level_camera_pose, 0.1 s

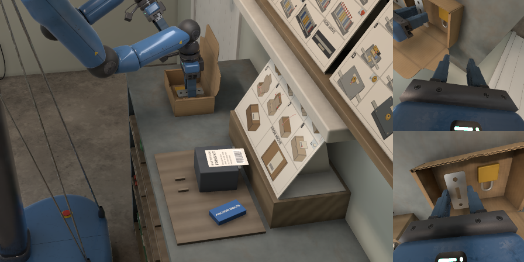R 13 1063 1711, 5 100 1, -21 0 98, 39. L -74 967 1934, 58 75 -31, -19 50 85, 40. Base. Camera 1124, 2 59 81, 100 -3 0
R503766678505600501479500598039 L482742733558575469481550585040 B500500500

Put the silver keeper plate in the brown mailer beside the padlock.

R504773678500600500478500598020
